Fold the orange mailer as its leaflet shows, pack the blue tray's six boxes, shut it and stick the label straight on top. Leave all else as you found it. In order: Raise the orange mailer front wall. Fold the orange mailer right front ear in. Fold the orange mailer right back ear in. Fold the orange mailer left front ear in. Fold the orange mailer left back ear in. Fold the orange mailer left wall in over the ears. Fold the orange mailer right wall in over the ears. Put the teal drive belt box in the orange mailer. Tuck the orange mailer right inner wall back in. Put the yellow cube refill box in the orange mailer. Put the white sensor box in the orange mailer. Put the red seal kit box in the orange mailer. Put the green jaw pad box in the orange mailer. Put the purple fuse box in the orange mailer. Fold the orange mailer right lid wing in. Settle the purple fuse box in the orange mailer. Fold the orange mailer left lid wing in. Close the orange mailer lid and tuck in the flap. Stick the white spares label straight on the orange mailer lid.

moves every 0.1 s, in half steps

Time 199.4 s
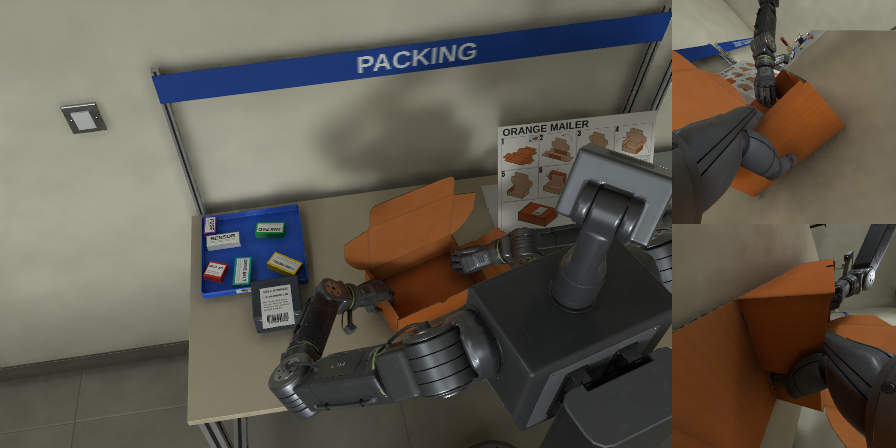C549 R568824493474576560409500459000t514538601i518547604m504547604r489546602l476546592e662753460 L515823460527595515415531458008t513470602i518450604m503449603r489448601l477432592e472760378

L501496497
hold
L501502497l500504501
L501510497
L499520498l500505501
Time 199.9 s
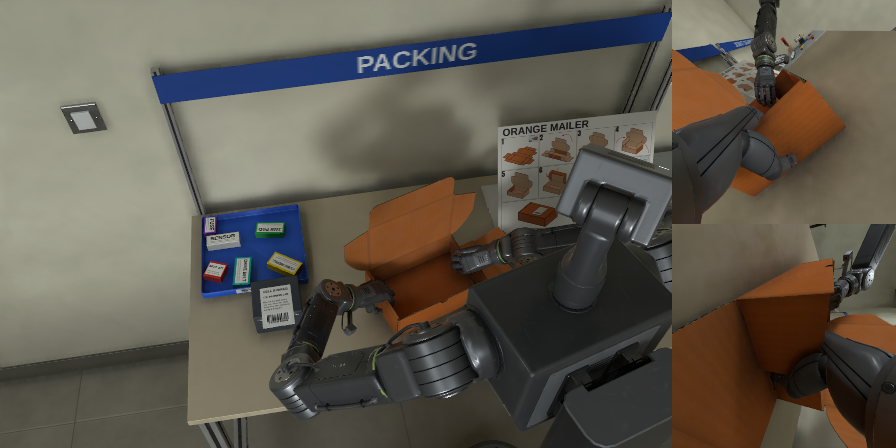C549 R568823492473576560409500459000t514537601i518547604m504547604r489546602l476546592e662753460 L515823460527595516415532458008t513470602i518450604m503449603r489448601l476431591e472760378

L499528498l500504501
L499530498
L501530497t504469482
Ll501504501
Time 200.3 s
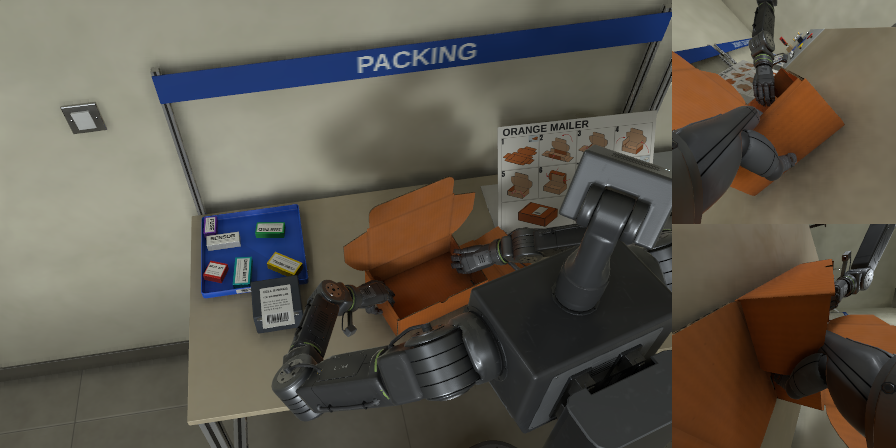C549 R568823492473575560409500459000t514537601i518547604m504547604r489546602l476546592e662753460 L515824460526595517414531459006t514470602i517452603m503451602r490449600l476430591e473761379

Lr500502500
hold
hold
hold
Ri498482491m500490495l502498499 Lt502484493i500505498m500501500l500502500
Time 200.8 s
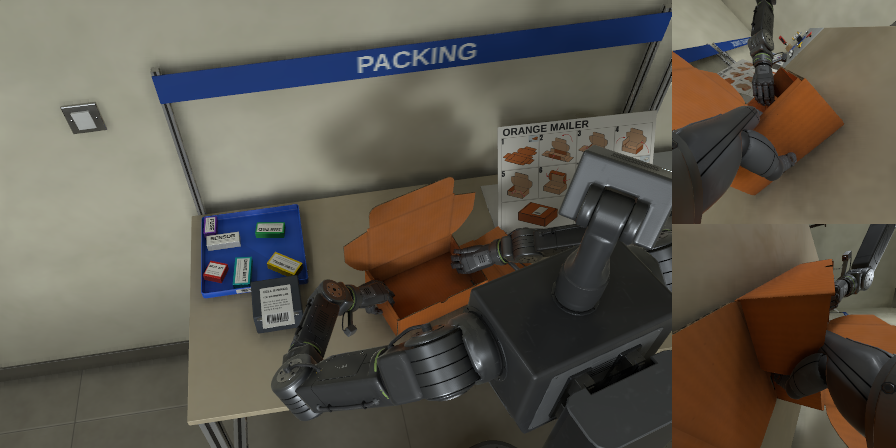C549 R568823492473575560409500459000t514537601i518547604m504547604r489546602l476546592e662753460 L515824460525595516414530459005t514469602i517453602m503451602r490450601l476429591e473761379

Lt500500501i500501500m500501500r500499500l500501500
Lt500501500i500499500m500499500l500499500
Lt500501500i500498500m500498500r500498500l500499501
L498524497t500499499i500498500m500497500r500497500l501500501
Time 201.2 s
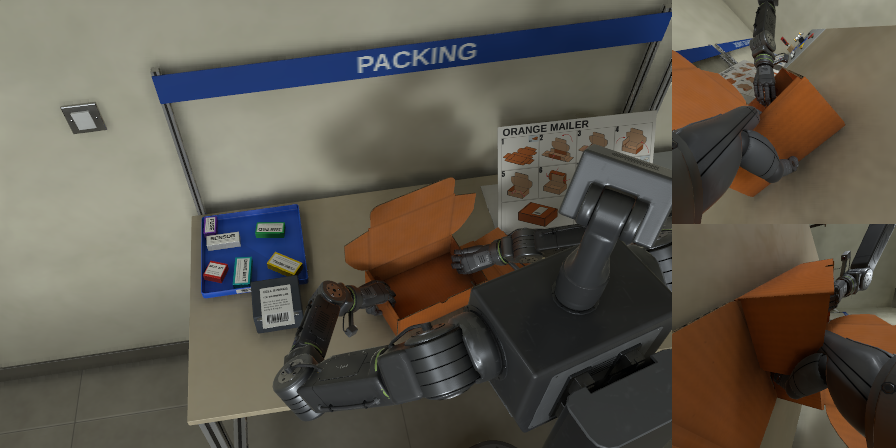C549 R568824492473576560409500459000t514537601i519547604m504547604r489546602l477546592e662753460 L516824460527595517415532458012t513475603i518450603m503450602r490449601l475424590e473762379

Lt500499499i500498500m500497500r500497500l501500501
Li500498500
hold
L495520496t500497500l501504501
